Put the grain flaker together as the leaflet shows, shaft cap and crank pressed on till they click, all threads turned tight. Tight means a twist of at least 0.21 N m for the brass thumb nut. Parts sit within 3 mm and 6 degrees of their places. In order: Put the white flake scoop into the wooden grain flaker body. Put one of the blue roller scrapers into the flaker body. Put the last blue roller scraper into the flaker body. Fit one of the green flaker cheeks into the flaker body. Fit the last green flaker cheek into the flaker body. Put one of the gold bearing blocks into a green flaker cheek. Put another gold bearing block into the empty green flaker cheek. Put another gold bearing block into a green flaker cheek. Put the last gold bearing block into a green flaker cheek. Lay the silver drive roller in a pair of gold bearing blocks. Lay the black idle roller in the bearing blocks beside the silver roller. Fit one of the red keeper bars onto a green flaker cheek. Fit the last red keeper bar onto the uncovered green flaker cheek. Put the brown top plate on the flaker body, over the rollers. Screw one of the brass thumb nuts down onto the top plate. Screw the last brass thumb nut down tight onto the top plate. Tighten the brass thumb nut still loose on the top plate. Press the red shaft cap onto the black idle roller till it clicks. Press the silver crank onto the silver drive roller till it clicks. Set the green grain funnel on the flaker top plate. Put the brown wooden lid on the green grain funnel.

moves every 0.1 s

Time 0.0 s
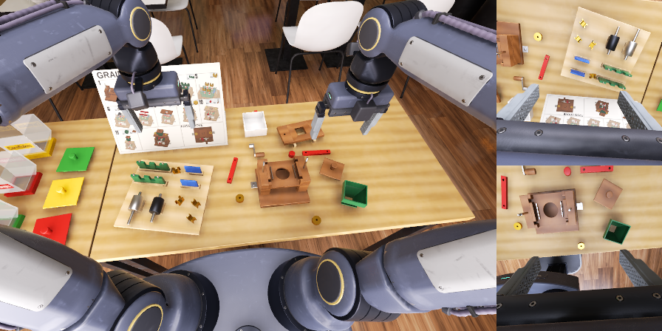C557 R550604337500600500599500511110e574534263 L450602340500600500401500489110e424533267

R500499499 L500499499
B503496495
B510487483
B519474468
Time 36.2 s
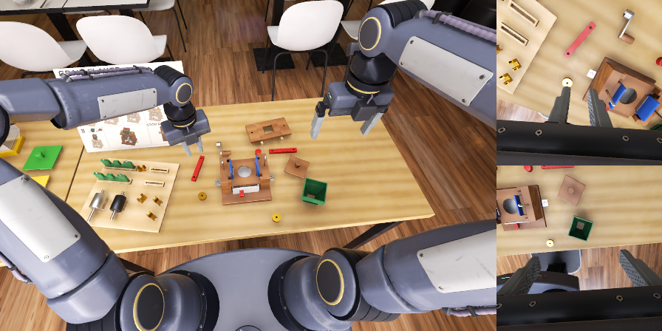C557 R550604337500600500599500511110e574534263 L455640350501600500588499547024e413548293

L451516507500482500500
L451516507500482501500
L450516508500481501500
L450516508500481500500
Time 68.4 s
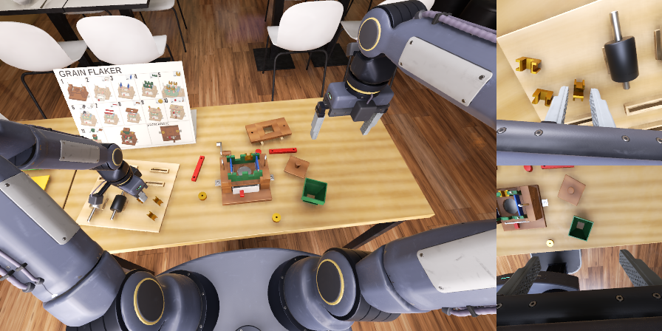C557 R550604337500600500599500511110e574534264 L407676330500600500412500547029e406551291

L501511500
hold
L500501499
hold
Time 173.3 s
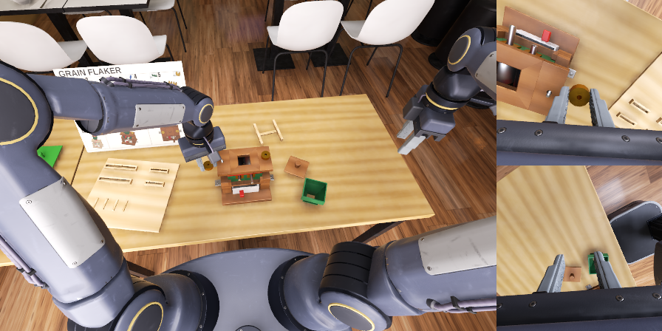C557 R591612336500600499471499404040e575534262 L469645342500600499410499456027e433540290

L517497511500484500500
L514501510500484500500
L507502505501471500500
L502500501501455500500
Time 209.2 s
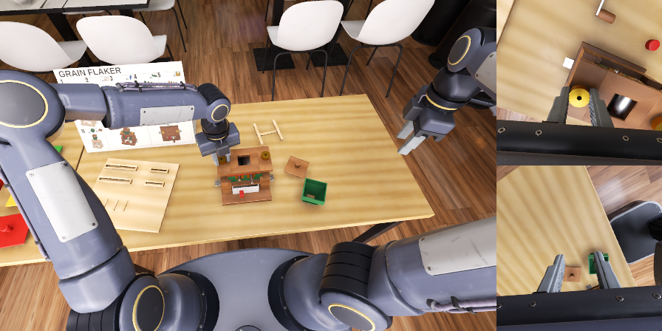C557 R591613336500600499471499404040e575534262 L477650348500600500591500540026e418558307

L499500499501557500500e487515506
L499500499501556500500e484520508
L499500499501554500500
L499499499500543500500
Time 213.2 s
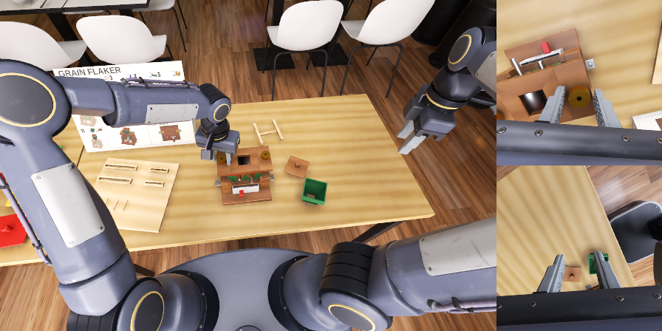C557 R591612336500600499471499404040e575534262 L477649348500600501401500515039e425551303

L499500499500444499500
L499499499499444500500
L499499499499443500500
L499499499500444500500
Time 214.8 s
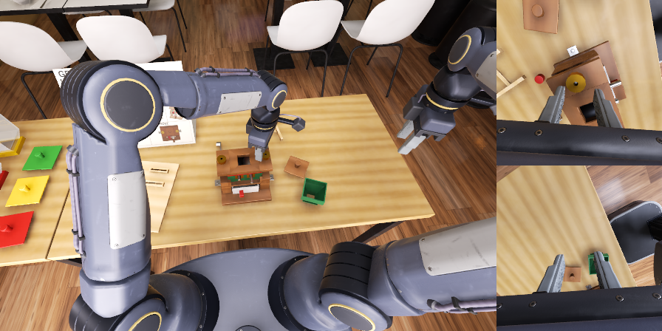C557 R591612336500600499471499404040e575534262 L507644352500600500463500407039e455551305

L511499500
hold
hold
hold
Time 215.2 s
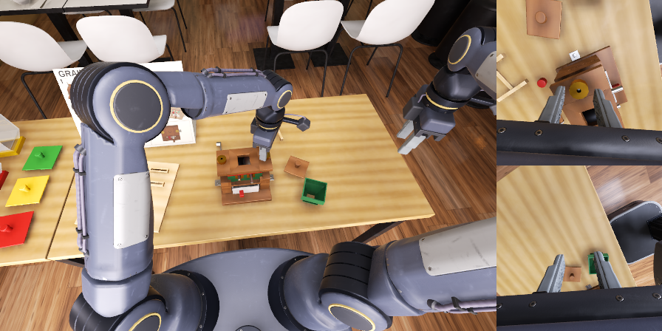C557 R591612336500600499471499404040e575534262 L510644352500600500463500407039e457551305

L499506500
L498511500
L498512500
L499509499e499505505
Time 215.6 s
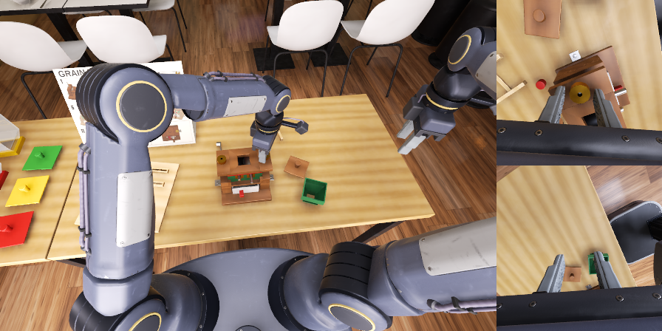C557 R591612336500600499471499404040e575534262 L510647352500600500463500407039e458553306

hold
L499501499
hold
L499499499500500500460
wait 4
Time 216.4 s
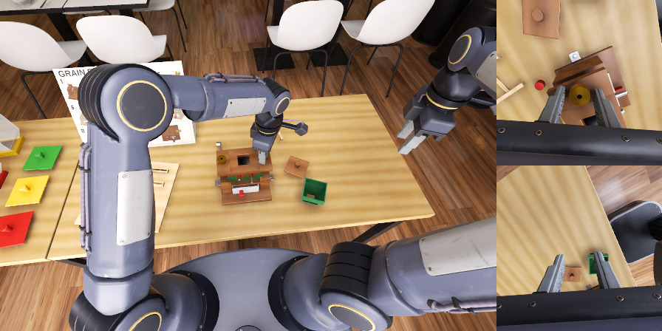C557 R591612336500600499471499404040e575534262 L510649352500600500463500407039e457553307

hold
hold
hold
hold
hold
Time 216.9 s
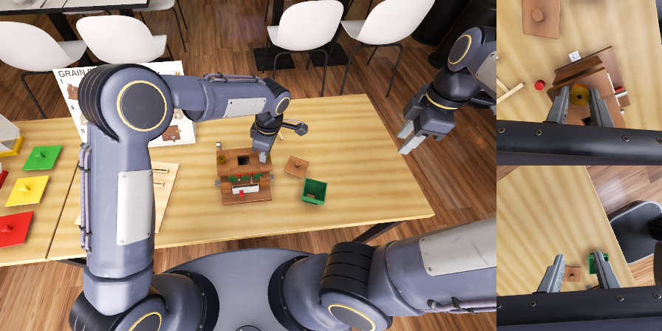C557 R591612336500600499471499404040e575534262 L510649352500600500463500407027e457553307

L499500499501522500500
L499500499501543500500
L499500499500552500500
L499500499500553500500
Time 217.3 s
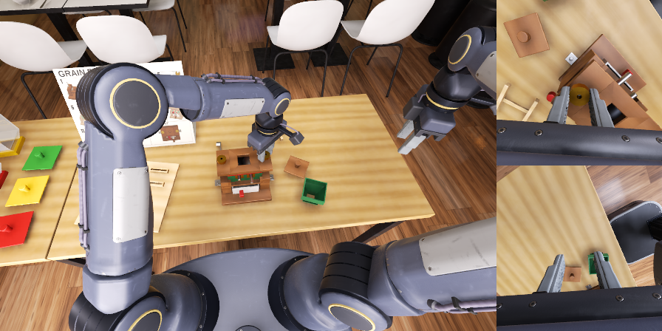C557 R591612336500600499471499404040e575534262 L510649352500600500430500428026e454555309

L499500499500554500500e487511512
L499500498500554500500
L499500498500554500500
L498500498500554500500
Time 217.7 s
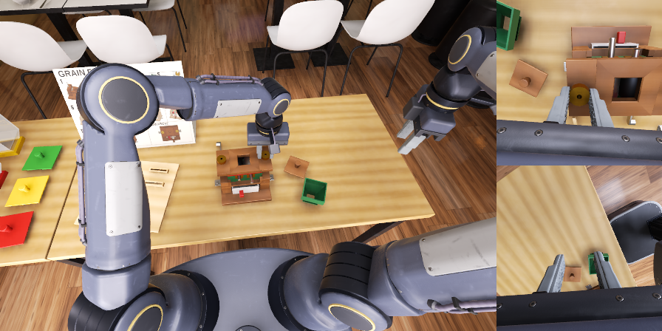C557 R591612336500600499471499404040e575534262 L510649352500600500400500508026e449559313

L498500498500554500500
L498499498500553501500e490512510
L497499498500553501500
L497500499500554500500
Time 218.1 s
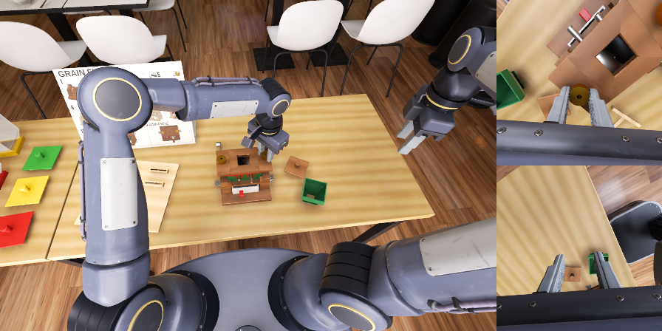C557 R591612336500600499471499404040e575534262 L511649352500600500428500569026e445563317

L497499499500554500500
L497499499500554501500
L496499499501554501500e492513508
L496499500501553500500
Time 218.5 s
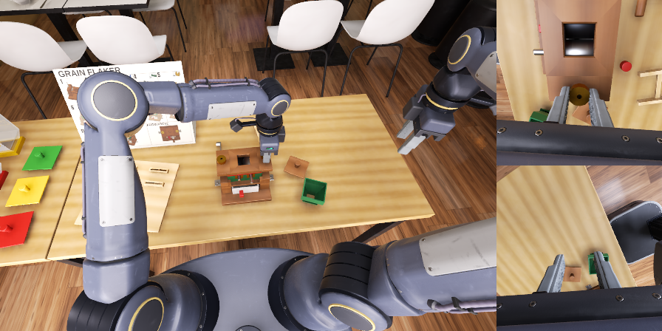C557 R591612336500600499471499404040e575534262 L511649352500600500497500600026e442568320

L496499500501554500500
L496499500501555501500
L497499501501554501500
L497499501501554501500e494513507
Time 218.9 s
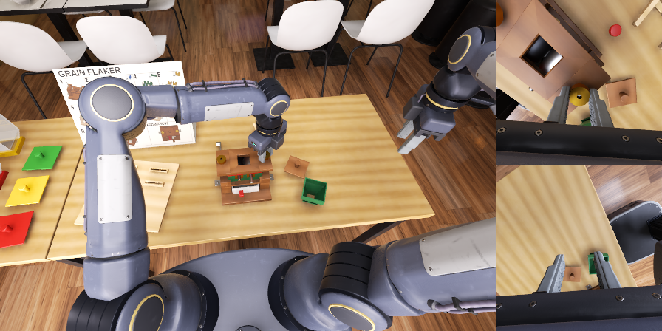C557 R591612336500600499471499404040e575534262 L511649352501600500569500573026e440572323

L497499501501553500500
L497499501501550500500
L497499502501534500500
hold
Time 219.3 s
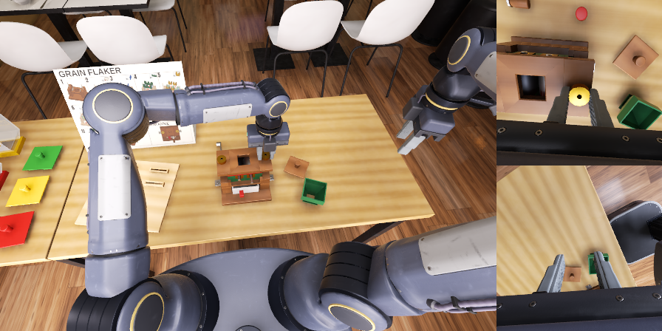C557 R591613336500600499471499404040e575534262 L510649352500600499600500506026e438577325

hold
L498499502501500500500
L498499502501503500500
L498499502501519500500
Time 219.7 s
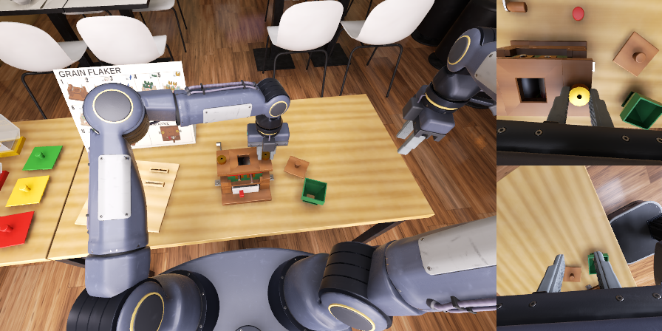C557 R591613336500600499471499404040e575534262 L510649352500600499600500502026e438577325

L498499502501534500500e497509503
L498499502501526500500
L498499500501511500500
hold
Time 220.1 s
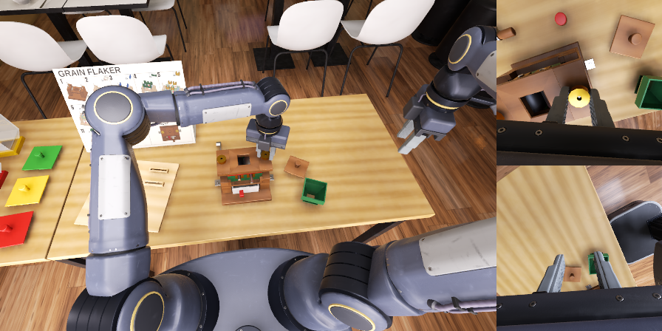C557 R591612336500600499471499404040e575534262 L510649352500600500596500471027e437579326

hold
R487507504499495501503 L498499499500501500513
R476515510497489502500 L498498499
R468521514496485502500 L498492499
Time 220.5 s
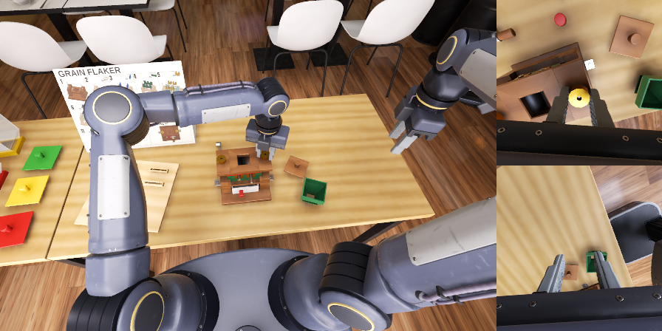C557 R586615338499600497478497402040e565532269 L510649352501600500596499471027e437579326

R465525516495483503500 L496485499
R464526516495482504500 L486476496500496501500
R464526516495483504500 L476478491500490500500
R464526517496483505500 L466483488500484500500
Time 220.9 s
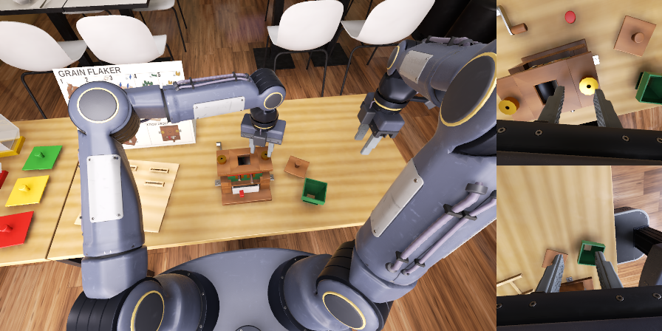C557 R574625345496599490501490401043e551533286 L507643351500600500597500474040e433574323

R464525516496483505500 L461488487500482500500e464485484
R463525516496482506500 L457489486500481500500
R464525517496483506500 L457490486500481500500
R464526517496483506500 L457489485499480500500
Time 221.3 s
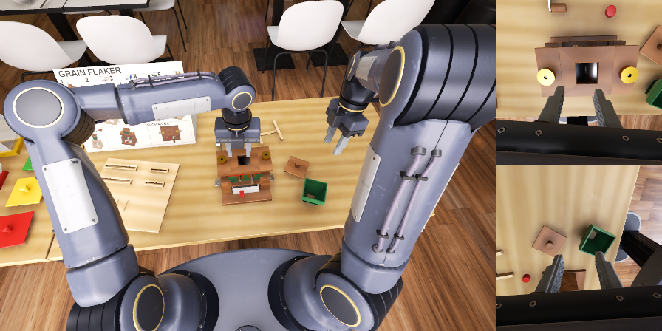C557 R557638353492598480530484406043e545539300 L489637346500600501600500504040e417567314

R464525517497483506500 L457490486499480500500
R464525517497483507500 L457490486500480500500
R465526517497484507500 L457490486500480501500e472485466
R464526517497484508500 L457489485499480501500e474486464
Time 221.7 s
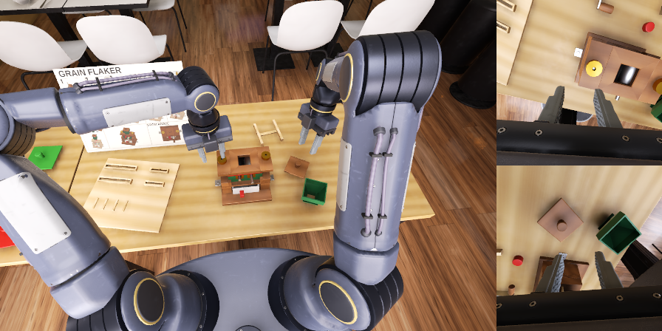C557 R542649360488595472553482417043e539548313 L471633340500600501595500532040e405559300

R464525517497484508500 L457489486499481500500
R465525517497484508500 L457489486500481500500
R466525517497484508500 L459490486500481500500
R465526517498484509500 L459490486500481500500
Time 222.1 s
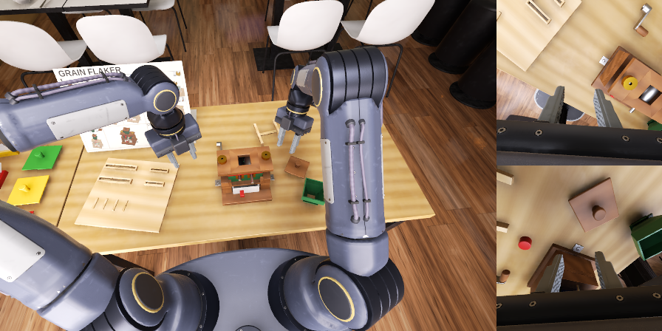C557 R527660368485592464573486433043e535560325 L453629334500600500582499557040e397552282

R464526517498484510500 L458490486500481500500
R465526517498484510500 L457490486499481501500
R467525517498485510500 L457489486499480501500
R472521514498488508500 L458489486500481500500e510485462
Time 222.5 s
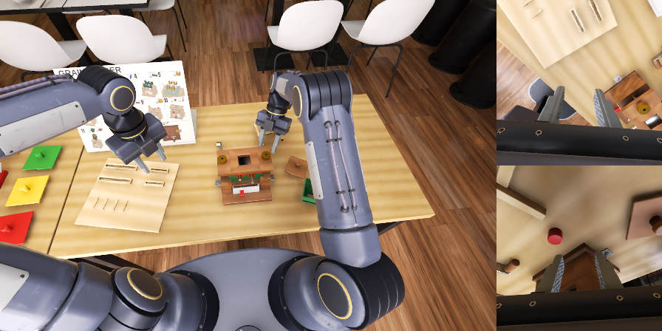C557 R512671375482588457588495452043e531577335 L435625329500600500562500578040e398544263

R479515510499491507500 L458490486500481500500e515485465
R488507505 L459490486500481500500
R497503501 L458489486500480501500
L457489485500480501500
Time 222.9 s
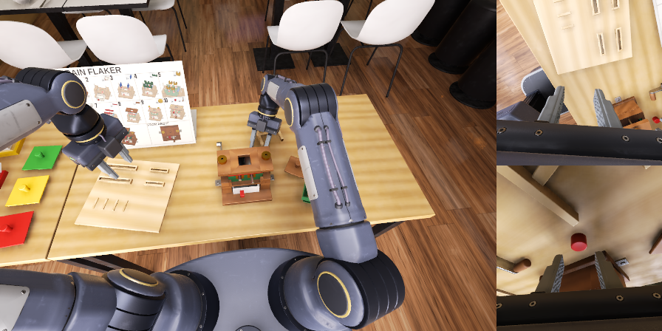C557 R506676378480587454592500460043e530586338 L417621323500600500538499593040e408537249

R501499499 L458489486500481500500
L458490486500480500500
L458490486499480500500
L458490485499481500500
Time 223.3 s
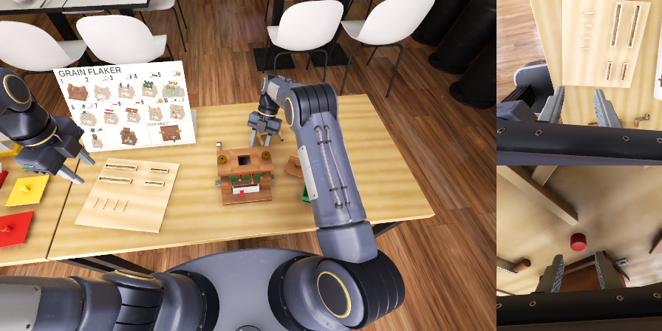C557 R506676378480587454591500460043e530585338 L399617318501600500510500600040e416533245

L459490485500481501500
L464491487500483501500
L472492490500487500500
L484495494500493500500
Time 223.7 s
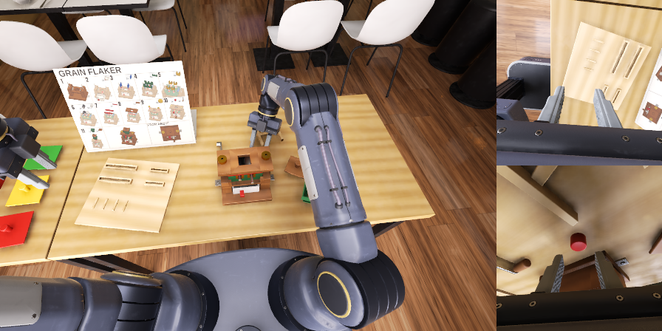C557 R506676378480587454591500460043e530585338 L384613313501600500486500599040e417533245

L495498497
hold
hold
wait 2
R502499500 L503499499
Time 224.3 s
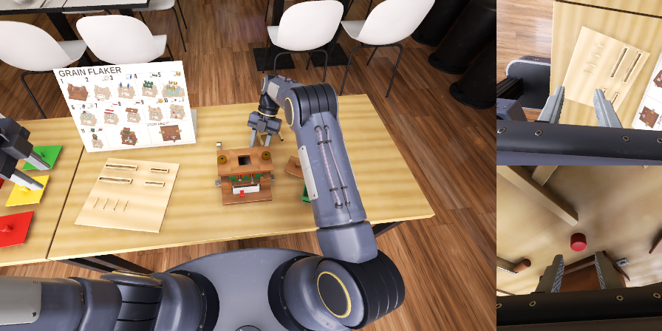C557 R506676378480587454591500460043e530585338 L382613313500600500484500599040e417533245

hold
hold
hold
R501508500500499500500
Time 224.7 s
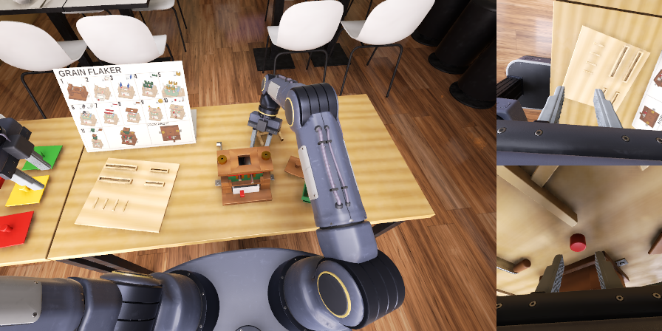C557 R507675379480587454591500460043e530585338 L383613313500600500484500599040e418533245

R501516500
R501517500499499500500
R500511500
R500506499
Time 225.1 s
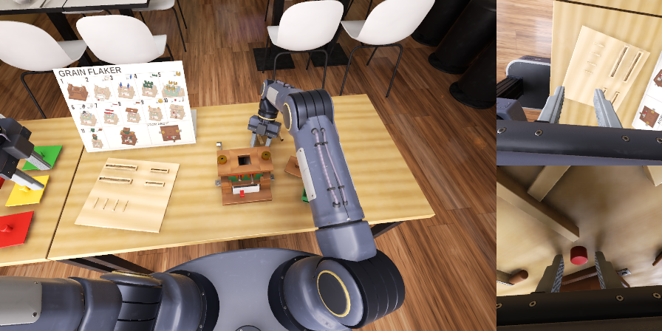C557 R507681379481586453592499461043e530591340 L383613313500600500484500599040e418533245

hold
hold
R501499500501500500460
R501499500501500500460
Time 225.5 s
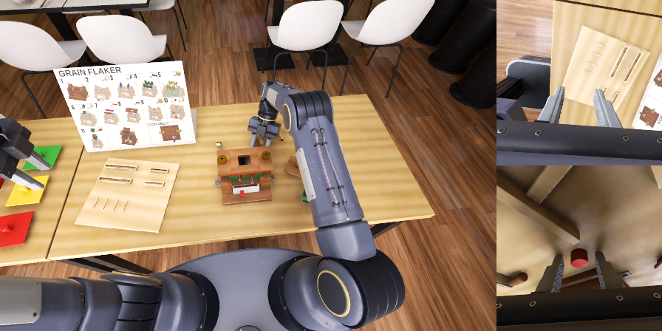C557 R507682379481587454592500461043e529591340 L383613313500600500484500599040e418533245

R501499499500500500460
R501500499500500500464
hold
hold
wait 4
